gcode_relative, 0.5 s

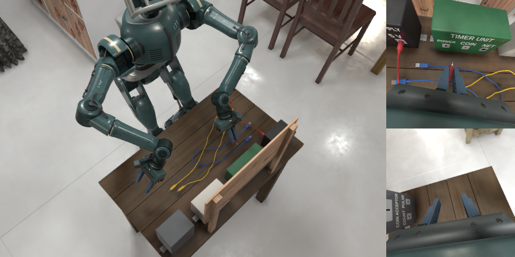R 490 -461 929, -3 -59 -81, -100 6 0, 50. L 582 -16 874, 59 -9 -80, -15 -99 0, 10. Base. Camera 984 -654 2246, -36 34 -87, 69 73 0

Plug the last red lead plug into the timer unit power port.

T2 G91 G1 X30.9 Y9.1 Z-22.1 A-0.1 B0.1 C7.9 S0.3
